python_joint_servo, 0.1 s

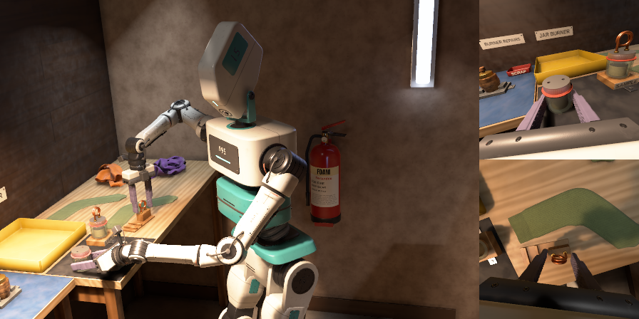R joints 36 98 -47 125 -91 77 102, 308 -421 54, 0 0 -100, -95 -30 0, 60. L joints 39 -1 -49 62 -119 23 -35, 625 -174 22, 55 -78 -31, -82 -57 0, 60. Torso joints 387. Base. Camera 954 1556 921, -46 -83 -32, -86 50 -6
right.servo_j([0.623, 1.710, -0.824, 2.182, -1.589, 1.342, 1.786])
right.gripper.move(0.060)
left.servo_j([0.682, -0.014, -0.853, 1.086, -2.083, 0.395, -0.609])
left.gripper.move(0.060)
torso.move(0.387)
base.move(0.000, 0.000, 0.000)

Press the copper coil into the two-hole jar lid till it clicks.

right.gripper.move(0.020)
left.servo_j([0.682, -0.014, -0.852, 1.087, -2.085, 0.395, -0.608])
left.gripper.move(0.056)
